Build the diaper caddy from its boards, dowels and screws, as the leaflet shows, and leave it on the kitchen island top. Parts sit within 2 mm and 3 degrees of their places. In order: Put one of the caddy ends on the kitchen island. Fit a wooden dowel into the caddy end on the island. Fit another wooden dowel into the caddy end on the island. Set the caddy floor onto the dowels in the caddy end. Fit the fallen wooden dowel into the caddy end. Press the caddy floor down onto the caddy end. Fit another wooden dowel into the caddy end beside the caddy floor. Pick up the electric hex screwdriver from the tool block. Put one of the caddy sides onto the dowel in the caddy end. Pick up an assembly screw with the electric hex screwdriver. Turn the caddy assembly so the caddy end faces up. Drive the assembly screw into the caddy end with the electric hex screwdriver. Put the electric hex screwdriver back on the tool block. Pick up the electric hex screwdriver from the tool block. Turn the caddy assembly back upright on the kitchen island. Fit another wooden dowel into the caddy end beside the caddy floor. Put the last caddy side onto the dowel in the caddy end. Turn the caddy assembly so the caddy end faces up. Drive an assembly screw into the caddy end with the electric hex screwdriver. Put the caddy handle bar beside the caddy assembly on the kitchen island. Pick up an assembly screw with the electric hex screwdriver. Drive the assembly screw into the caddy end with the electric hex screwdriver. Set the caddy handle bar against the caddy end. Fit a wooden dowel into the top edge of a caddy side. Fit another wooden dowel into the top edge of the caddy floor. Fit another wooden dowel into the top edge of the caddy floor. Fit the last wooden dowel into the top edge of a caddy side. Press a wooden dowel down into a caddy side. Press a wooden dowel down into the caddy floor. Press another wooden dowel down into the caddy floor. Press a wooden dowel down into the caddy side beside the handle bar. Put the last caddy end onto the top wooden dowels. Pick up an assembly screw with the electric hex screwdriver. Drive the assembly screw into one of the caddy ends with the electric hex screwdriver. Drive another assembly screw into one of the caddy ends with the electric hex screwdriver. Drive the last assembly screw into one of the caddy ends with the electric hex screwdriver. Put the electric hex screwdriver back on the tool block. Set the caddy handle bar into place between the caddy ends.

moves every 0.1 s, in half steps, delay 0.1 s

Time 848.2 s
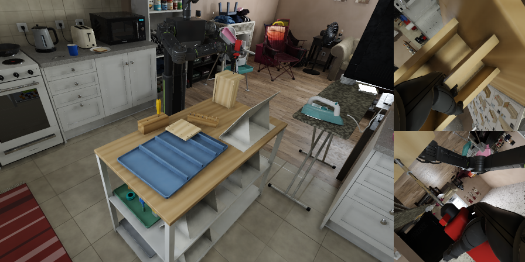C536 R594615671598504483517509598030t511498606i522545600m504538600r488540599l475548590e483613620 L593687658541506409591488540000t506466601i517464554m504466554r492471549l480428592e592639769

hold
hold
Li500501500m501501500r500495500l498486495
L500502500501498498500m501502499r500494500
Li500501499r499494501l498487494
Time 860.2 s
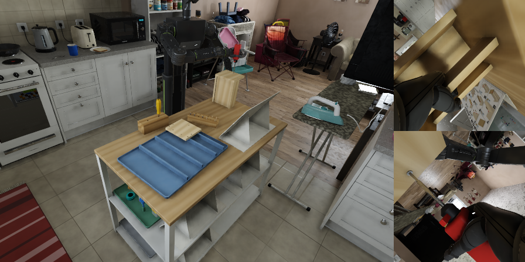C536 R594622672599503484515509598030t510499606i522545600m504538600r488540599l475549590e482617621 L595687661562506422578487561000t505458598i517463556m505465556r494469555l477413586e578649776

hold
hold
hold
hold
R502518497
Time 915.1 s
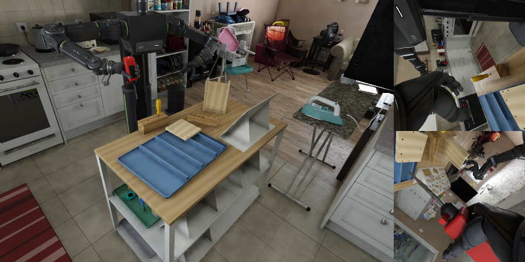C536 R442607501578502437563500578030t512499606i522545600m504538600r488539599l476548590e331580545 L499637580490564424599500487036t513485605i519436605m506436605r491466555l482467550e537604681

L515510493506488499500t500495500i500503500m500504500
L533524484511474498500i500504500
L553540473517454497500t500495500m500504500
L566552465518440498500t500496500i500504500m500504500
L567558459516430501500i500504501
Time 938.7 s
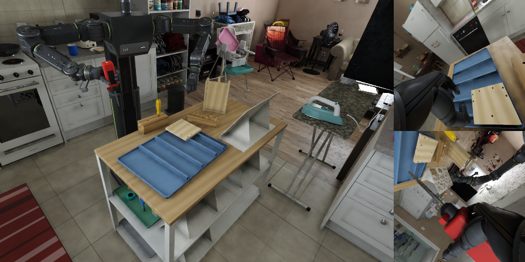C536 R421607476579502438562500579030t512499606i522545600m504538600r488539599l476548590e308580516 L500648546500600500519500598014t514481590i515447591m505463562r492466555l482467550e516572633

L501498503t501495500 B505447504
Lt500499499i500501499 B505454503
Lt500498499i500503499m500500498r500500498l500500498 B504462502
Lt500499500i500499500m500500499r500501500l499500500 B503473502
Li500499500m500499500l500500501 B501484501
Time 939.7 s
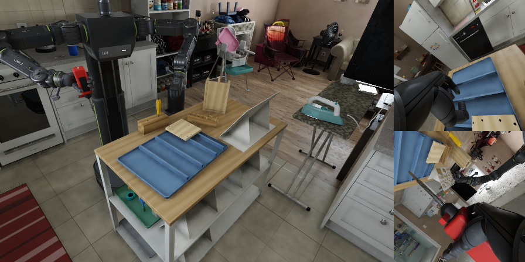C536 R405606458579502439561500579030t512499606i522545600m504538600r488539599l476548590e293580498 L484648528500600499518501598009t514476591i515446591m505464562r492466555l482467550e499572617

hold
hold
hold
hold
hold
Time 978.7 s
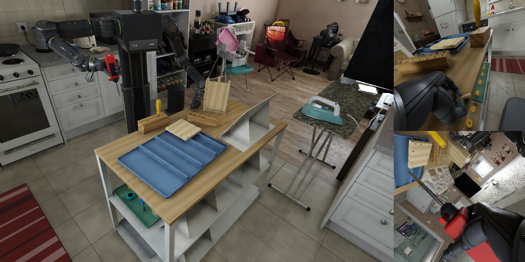C536 R418607504570502429571500570030t512499606i522545600m504538600r488539599l476548590e314580559 L507716627455589498494500600000t515470590i516455591m506463555r492466549l482467545e483645699

L499496502m500499499r500499499l500499499
L499492502
L499486502
L498480503
L498476503
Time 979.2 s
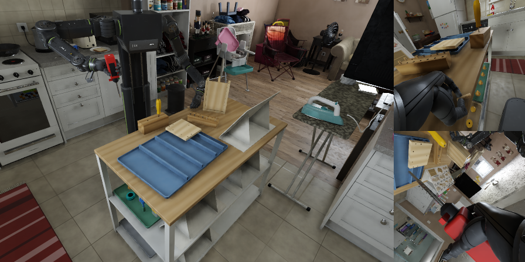C536 R419607504570502429571500570030t512499606i522545600m504538600r488539599l476548590e314580559 L507714627455589498494500600000t515470590i516454592m506462554r492465548l482466544e483644700

L499476502
L500474500
L499474502
L501480503
L501488503
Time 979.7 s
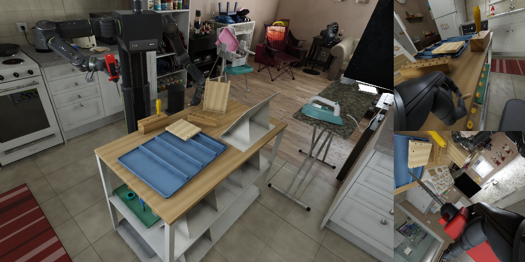C536 R419607504570502429571500570030t512499606i522545600m504538600r488539599l476548590e314580559 L507709627455589498494500600000t515470590i516454592m506462554r492465548l482466544e483642703

hold
hold
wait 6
L503490492494500488500
L507474483487500474500t502496498i501504498
L509438477478504461500
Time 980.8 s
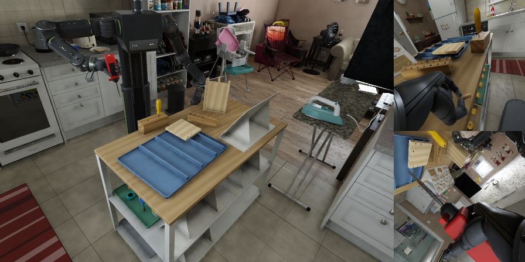C536 R419607504570502429571500570030t512499606i522545600m504538600r488539599l476548590e314580559 L507708626458590496495502600000t515470590i516454592m506462554r492465548l482466544e482642704

L511408474474506450500
L519406465476500440500
L533422452482492431500e457506509
L545446439490482427500e443530473
L555462428495476426500e431548438
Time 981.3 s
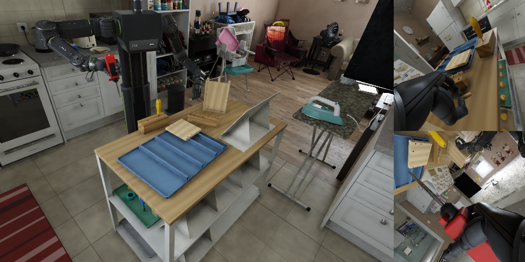C536 R418607504570501429571500570030t512499606i522545600m504538600r488539599l476548590e314580559 L513692617497598482499518598000t516470590i517455592m506462554r492465548l482466544e475642708

L560474417498472426500e421558407
L557480411501472425500e426556388
L550484403505478423500e443546385
L536490399509484421500e457534390
L519510402511496420500e466524401
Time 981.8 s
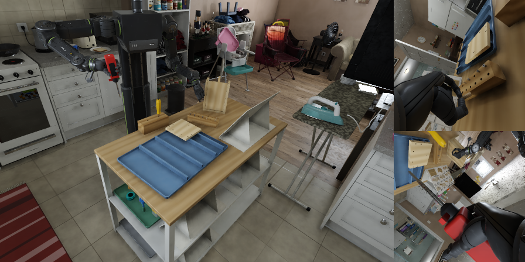C536 R418607503570502429571500570030t512499606i522545600m504538600r488539599l476548590e314580559 L527687599552585486492521598000t516470590i517455592m506462554r492465548l482466544e462652687

L500532412515506423500e456516406
L485552441518514435500
L476558471519516448500e442502443
L478542490516514463500e451500461
L485518494508510474500e465498473
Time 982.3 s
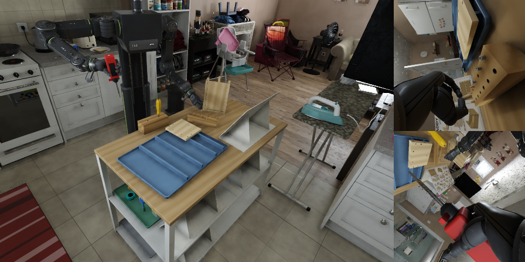C536 R418607503570502429571500570030t512499606i522545600m504538600r488539599l476548590e314580559 L528694585585551490505510599000t516470590i517455592m506462554r492465548l482466544e452654672

L491502496503504485500t500497499m500500501e478498482
L498498499i500502499r500500501l500500501e490498490
L500498500501500498500m500501502e496500495
L501500503m500501502r500500502
Ll501500501
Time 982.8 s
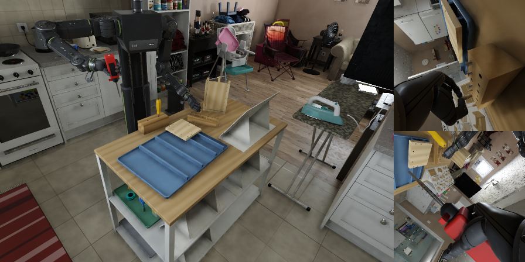C536 R418607504570502429571500570030t512499606i522545600m504538600r488539599l476548590e314580559 L526695584589544489509507599000t516470590i516455592m506463555r492465549l482466545e449654670

hold
L501498503
hold
hold
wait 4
Le515502510
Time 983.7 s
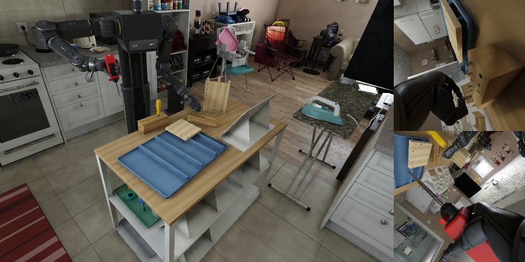C536 R418607504570502429571500570030t512499606i522545600m504538600r488539599l476548590e314580559 L526695584589544489509507599000t516470591i516454592m506463556r492465550l482466546e449654670

Le533502523
Le555502536
Le574500541
Le591496544
L501500503498500499500e595492539
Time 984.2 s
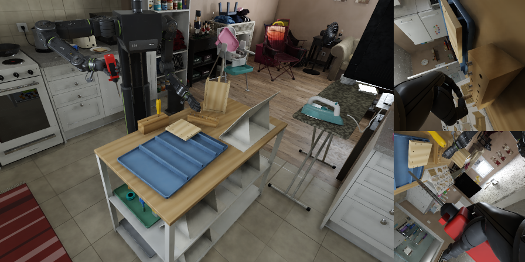C536 R418607504570502429571500570030t512499606i522545600m504538600r488539599l476548590e314580559 L526695584589544489509507599000t516470591i516454592m506463556r492465550l482466546e461654677

L501504503494500491500e569494523
L499510504490500483500e539496507
L498514503488500479500
L496514502488502482500
L496514502
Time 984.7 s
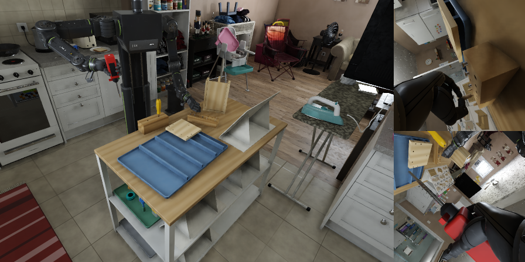C536 R418607504570502429571500570030t512499606i522545600m504538600r488539599l476548590e314580559 L526696584593535488509511599000t516470591i516454592m506463556r492465550l482466546e470653679

L499510502496502495500
L501508503
L502506501
L501506503
L501506503
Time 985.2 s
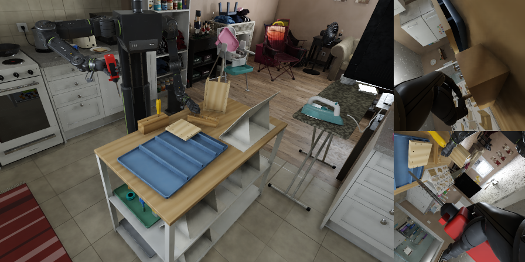C536 R418607504570502429571500570030t512499606i522545600m504538600r488539599l476548590e314580559 L526698584594531486511513599000t516470591i516454592m506463556r492465550l482466546e472653678

L501506503
hold
L501504503
hold
hold
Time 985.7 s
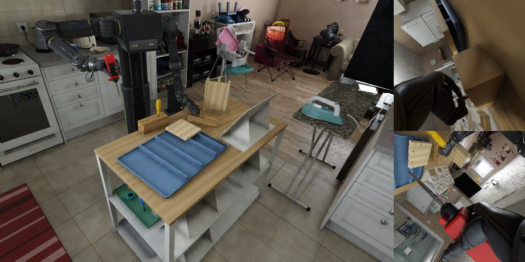C536 R418607504570502429571500570030t512499606i522545600m504538600r488539599l476548590e314580559 L526699584594531486510513599000t515470591i516454592m506463556r492465550l482466546e472653678

hold
L501502503
L501504503
L501506503
L502506504
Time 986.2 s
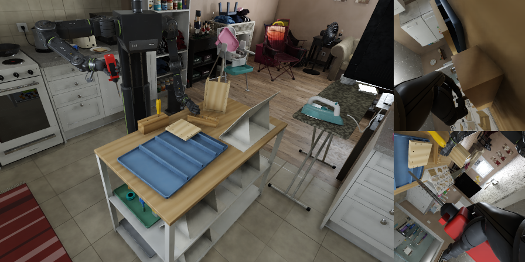C536 R418607504570502429571500570030t512499606i522545600m504538600r488539599l476548590e314580559 L526700584594531486510513599000t515470591i516454592m506463556r492465550l482466546e472653678

hold
L502502504
hold
L501500503
hold
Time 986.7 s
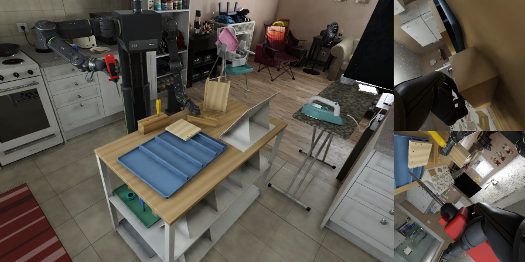C536 R418607504570502429571500570030t512499606i522545600m504538600r488539599l476548590e314580559 L526700584594531486510513599000t515470591i516454592m506463556r492465550l482466546e473653678

hold
L501496503
L501492503
L502490501503498507500
L502492501505498511500
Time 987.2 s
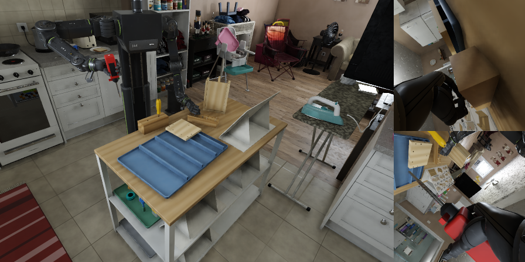C536 R418607504570502429571500570030t512499606i522545600m504538600r488539599l476548590e314580559 L526700584594531486510513599000t515470591i516454592m506463556r492465550l482466546e472653678

L502494501509498516500e491502503
L501494503507500517500
L502496501506500516500
L502498501505502513500
L502498501505500511500
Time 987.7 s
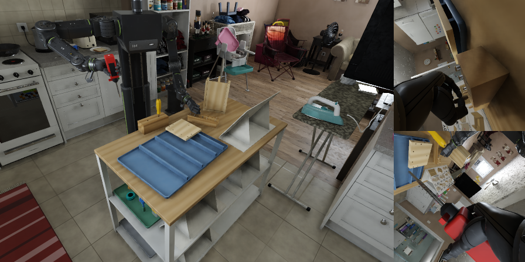C536 R418607504570502429571500570030t512499606i522545600m504538600r488539599l476548590e314580559 L526699584590542489508509599000t516470591i516454592m506463556r492465550l482466546e471653679

hold
L499498502502500504500
hold
hold
hold
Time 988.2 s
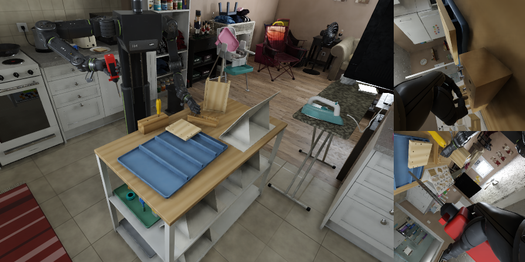C536 R418607504570502429571500570030t512499606i522545600m504538600r488539599l476548590e314580559 L526699584588546489508507599000t516470591i516454592m506463556r492465550l482466546e471653679

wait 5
L502500504
L502502504
L502504504
L502504504
L501504503
L501504503
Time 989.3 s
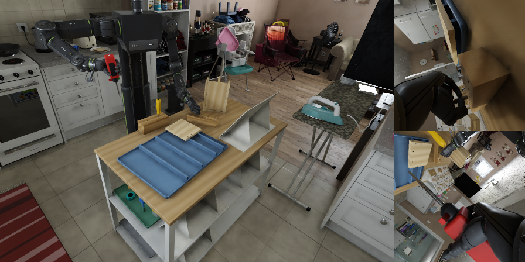C536 R418607504570502429571500570030t512499606i522545600m504538600r488539599l476548590e314580559 L526700584588546489508507599000t516470591i516454592m506463556r492465550l482466546e471653679

L501504503
L501504503
hold
L501504503
hold
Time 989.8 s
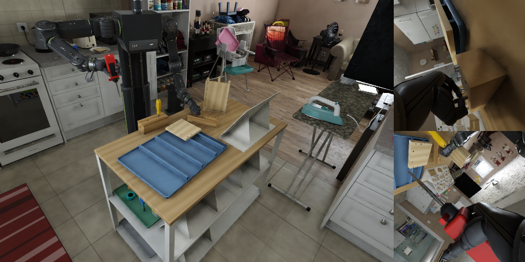C536 R418607504570502429571500570030t512499606i522545600m504538600r488539599l476548590e314580559 L526701584588546489508507599000t515470591i516454592m506463556r492465550l482466546e471653678

hold
hold
hold
L503500502500500507500
L503498502503500514500
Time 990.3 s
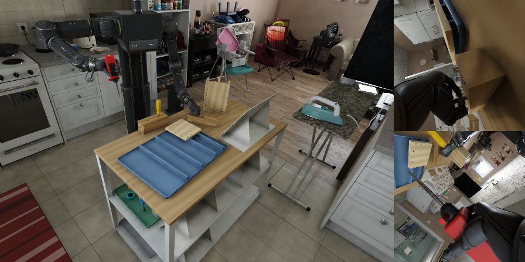C536 R418607504570502429571500570030t512499606i522545600m504538600r488539599l476548590e314580559 L526701584588546489508507599000t515470590i516454592m506463556r492465550l482466546e471653678

L503498502504500519500
L503498502501500523500
L503498502502500526500
L505498503503500524500
L503498502503500517500
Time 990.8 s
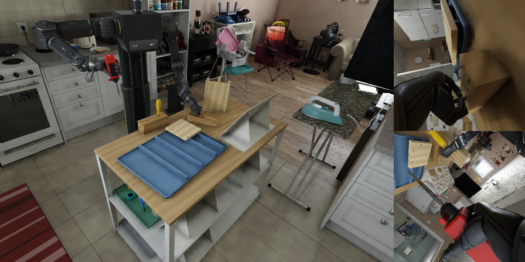C536 R418607504570502429571500570030t512499606i522545600m504538600r488539599l476548590e314580559 L526701584580559491507506600000t516470590i516454592m506463556r492465550l482466546e479652680

hold
hold
hold
hold
hold
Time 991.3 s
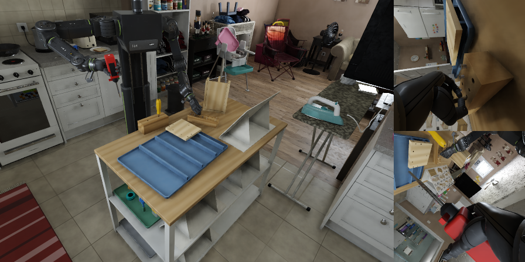C536 R418607504570502429571500570030t512499606i522545600m504538600r488539599l476548590e314580560 L527701584577563491507505600000t516470590i516454592m506463556r492465550l482466546e481651680

hold
hold
hold
hold
hold
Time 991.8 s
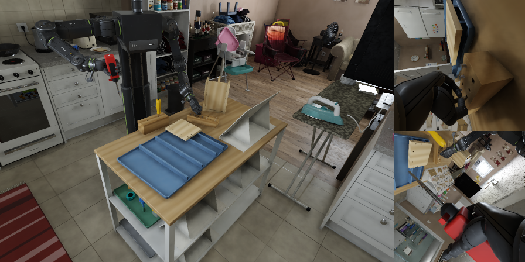C536 R418607504570502429571500570030t512499606i522545600m504538600r488539599l476548590e314580560 L527701584577563491507505600000t516470590i516454592m506463556r492465550l482466546e481651680

hold
hold
hold
hold
hold
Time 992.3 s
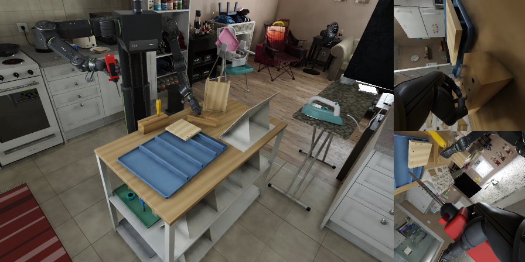C536 R418607504570502429571500570030t512499606i522545600m504538600r488539599l476548590e314580560 L527701584577563491507505600000t516470590i516454592m506463556r492465550l482466546e481651680

L501496503
L501494503
hold
L498496503
hold
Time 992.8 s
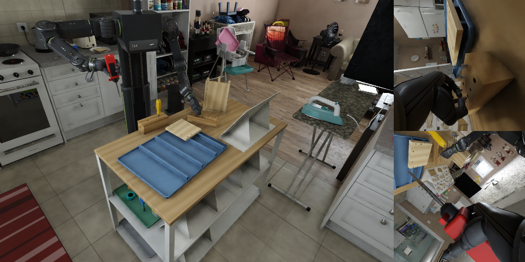C536 R418607504570502429571500570030t512499606i522545600m504538600r488539599l476548590e314580560 L527701584577563491507505600000t516470590i516454592m506463556r492465550l482466546e481651681

hold
hold
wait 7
L499502504
hold
L499504504
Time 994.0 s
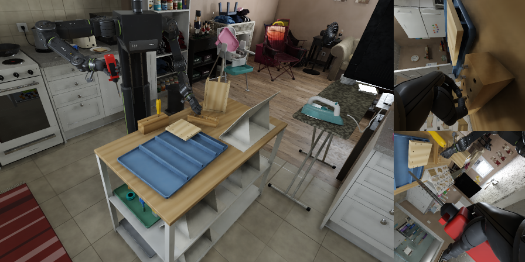C536 R418607504570502429571500570030t512499606i522545600m504538600r488539599l476548590e314580560 L526701584577563491507505600000t516470590i516454592m506463556r492465550l482466546e481651681

hold
L499504502
L499504502
L501504503
L501502503
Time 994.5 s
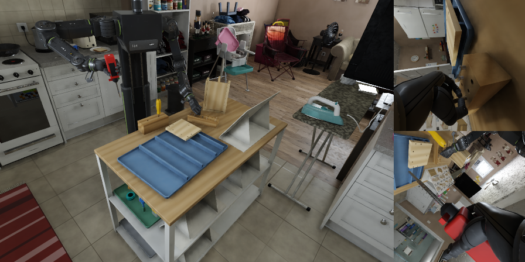C536 R418607504570502429571500570030t512499606i522545600m504538600r488539599l476548590e314580560 L526702584577563491507505600000t516470590i516454592m506463556r492465550l482466546e480651680

hold
hold
L501500503
hold
hold
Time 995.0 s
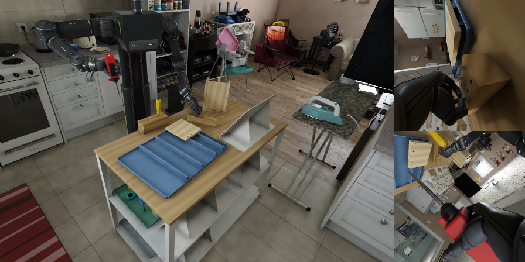C536 R418607504570502429571500570030t512499606i522545600m504538600r488539599l476548590e314580559 L526702584577563491507505600000t516470590i516454592m506463556r492465550l482466546e480651680

L501502503
L501504503
L501506503
hold
hold
L501502503
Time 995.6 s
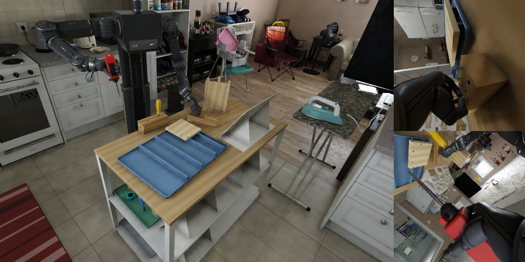C536 R418607504570502429571500570030t512499606i522545600m504538600r488539599l476548590e314580559 L526703584577563491507505600000t516470590i516454592m506463556r492465550l482466546e480652680

hold
hold
hold
L503500502
L504500501t500498499i500504498m500500501
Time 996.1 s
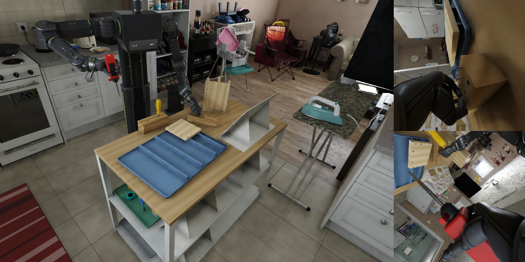C536 R418607504570502429571500570030t512499606i522545600m504538600r488539599l476548590e314580559 L526703584577563491507505600000t515470590i516454592m506463556r492465550l482466546e479652680

hold
hold
hold
Lt500498500i500502499
Lt500499500i500501500
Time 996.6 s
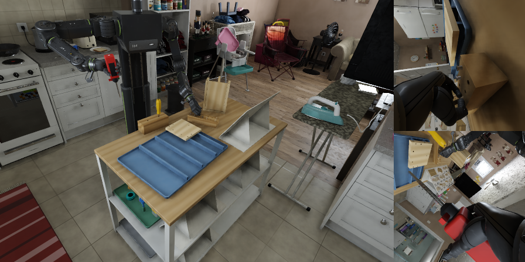C536 R418607504570502429571500570030t512499606i522545600m504538600r488539599l476548590e314580559 L526703584577563491507505600000t515471590i516455592m506463557r492465550l482466546e480652680

Lt500501500i500499500
Li500498500
Lt500503500i500497500
Li500497500
Lt500506500i499493500m500500501r500500501l500500501
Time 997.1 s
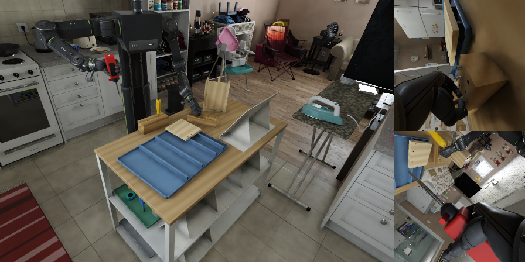C536 R418607504570502429571500570030t512499606i522545600m504538600r488539599l476548590e314580559 L526703584577563491507505600002t515472590i516452592m506463557r492465550l482466546e480652680

Lt500507500m500500503r500500502
Lt500506501m500500504l500500502
Lt500503501
Lt500500501r499500502
Lt500499500m500500501l500500501
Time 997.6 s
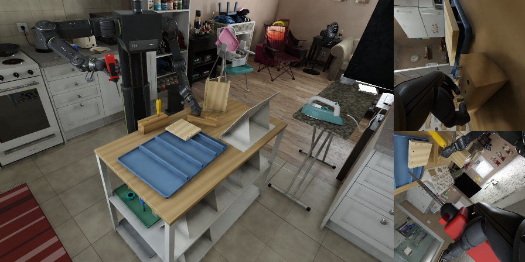C536 R418607504570502429571500570030t512499606i522545600m504538600r488539599l476548590e314580560 L526703584577563491507505600011t514478591i515446592m506463561r492465552l482466547e480652680

Ll500500501
Lr500500501
Ll500501501
Lr500501501
hold
Lt501499500l500500501
L499496504r500501501
L492484504
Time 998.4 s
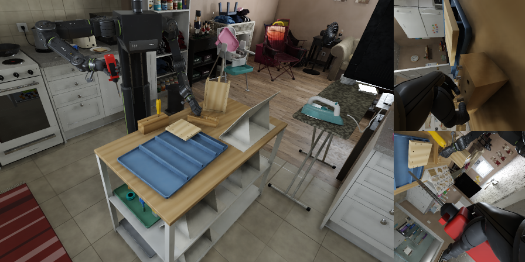C536 R418607504570502429571500570030t512499606i522545600m504538600r488539599l476548590e314580560 L526703584577563491507505600010t515477591i515446592m506464562r491466555l482467550e480652680

L484468506
L477446506t500499500
L472430505t500498500
L478432504
L482446505
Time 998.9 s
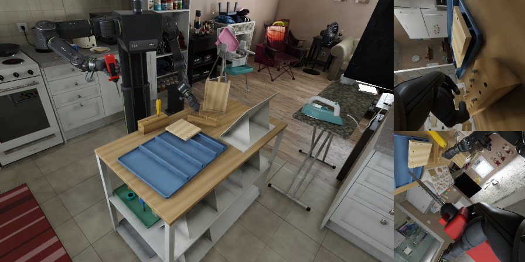C536 R418607504570501429571500570030t512499606i522545600m504538600r488539599l476548590e314580560 L522692584577563491507505600008t515475591i515446592m506464562r491467556l482467550e481650684

L491468503
hold
L501496503
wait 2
Lt500501501i500499501m499500501
Lt500506506i499492508m499499510
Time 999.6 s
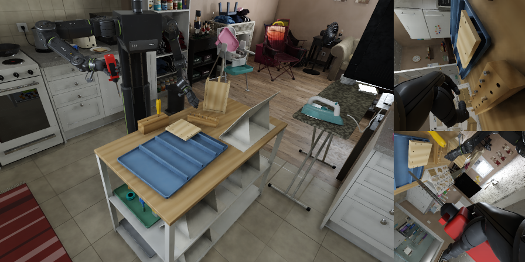C536 R418607504570502429571500570030t512499606i522545600m504538600r488539599l476548590e314580560 L521689584577563491507505600008t515475591i515446592m506464562r491467556l482467550e481650685

Lt499519513i500479513m498489529
Lt500529512i502470511m498463540
Lt499529507i506474504m500451533
Lt498519501m501460515
Lt498509499i504495499m502476502
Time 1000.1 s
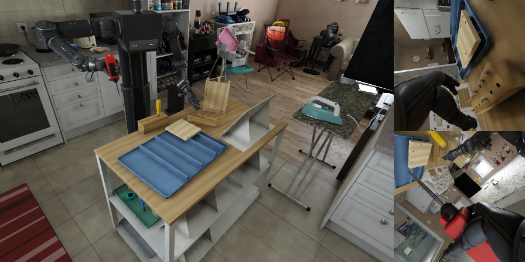C536 R418607504570502429571500570030t512499606i522545600m504538600r488539599l476548590e314580560 L521689584577563491507505600078t514508604i518414605m504420606r491467556l482467550e481650685

hold
hold
L503500502498496513500t500495501i500506501m500508500
L508500503496490527500t500489501i500512501m500513500
L513500502496484544500t500488501i500514501m500512500
